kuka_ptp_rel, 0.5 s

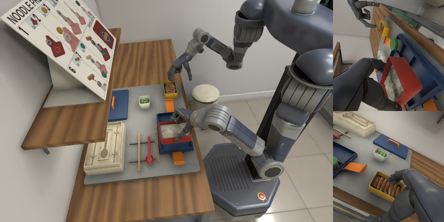R joints 100 34 -82 131 49 -88 17, 372 -248 899, -1 25 -97, 100 0 -1, 87, tips 15 -4 125, 23 98 125, 6 98 125, -10 40 66, -22 39 59. L joints 39 16 -44 122 42 -88 -78, 445 99 910, 62 1 -79, -1 100 0, 84, tips 14 1 126, 24 -98 125, 6 -98 126, -10 -43 56, -22 -41 51. Torso joints 536. Base. Camera 502 597 1534, -3 -70 -72, -99 10 -5

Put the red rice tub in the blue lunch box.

R: GRIP(87.6)
L: PTP_REL {A1 2.57, A2 -8.84, A3 -0.18, A4 -3.00, A5 -2.66, A6 4.77, A7 -10.18}
L: GRIP(68.4)
L: SET_thumb({thumb_x 1.0, thumb_y 0.3, thumb_z -0.6})
